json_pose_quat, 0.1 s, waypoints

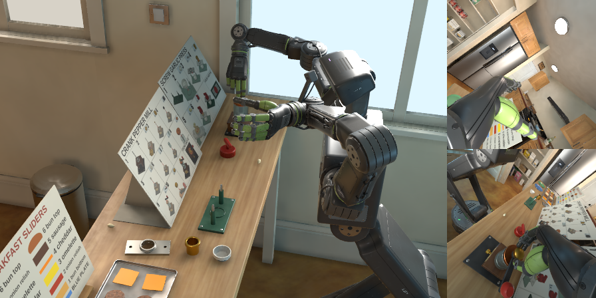R 407 -510 160, 0 1 -100, -4 100 1, 25, tips 15 27 124, 23 67 125, 7 67 125, -10 40 66, -22 39 60. L 321 251 536, 98 12 17, 13 -99 -9, 96, tips 15 12 123, 21 -106 124, 4 -106 125, -13 -107 122, -28 -104 102. Base. Camera 156 1522 1291, 13 -82 -56, -99 -16 1
{"right": {"position": [0.407, -0.510, 0.160], "rotation": [0.002, 0.019, -1.000, -0.003], "gripper": 0.025, "thumb": [0.015, 0.027, 0.124], "index": [0.023, 0.067, 0.125], "middle": [0.007, 0.067, 0.125], "ring": [-0.010, 0.040, 0.066], "little": [-0.022, 0.039, 0.060]}, "left": {"position": [0.321, 0.251, 0.536], "rotation": [0.081, -0.645, -0.007, -0.760], "gripper": 0.096, "thumb": [0.015, 0.012, 0.123], "index": [0.021, -0.106, 0.124], "middle": [0.004, -0.106, 0.125], "ring": [-0.013, -0.107, 0.122], "little": [-0.028, -0.104, 0.102]}, "base": [0.000, 0.000, 0.000]}

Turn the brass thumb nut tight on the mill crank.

{"right": {"position": [0.406, -0.510, 0.160], "rotation": [0.002, -0.012, -1.000, -0.003], "gripper": 0.020, "thumb": [0.015, 0.030, 0.124], "index": [0.023, 0.064, 0.125], "middle": [0.007, 0.065, 0.125], "little": [-0.021, 0.039, 0.060]}, "left": {"rotation": [0.080, -0.644, -0.008, -0.760]}}
